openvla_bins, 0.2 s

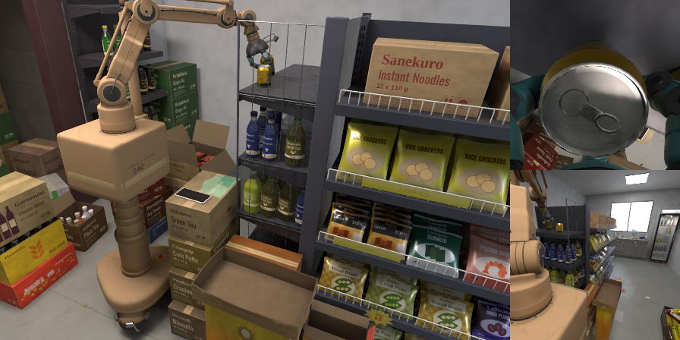R 35 -505 1604, 33 84 44, -44 55 -71, 50, tips 0 -46 119, 38 22 119, -14 8 113. Camera 1677, 3 -89 -46

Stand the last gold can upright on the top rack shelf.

144 136 128 128 127 127 67 128 128 128 128 128 128 127 128 128
